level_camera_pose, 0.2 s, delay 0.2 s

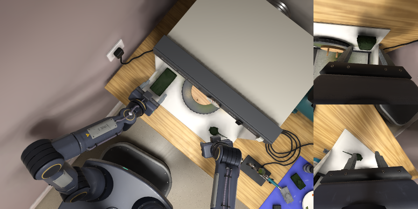R 212 1120 -66, -7 99 13, -98 -5 -17, 56. L -10 1133 156, 50 65 58, -76 0 65, 82. Camera 1190, 0 100 8, 100 0 0
R553780234493599513402495483056 L498783289550565558424500565082

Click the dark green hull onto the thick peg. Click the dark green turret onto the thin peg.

R559780236486592537404497472056
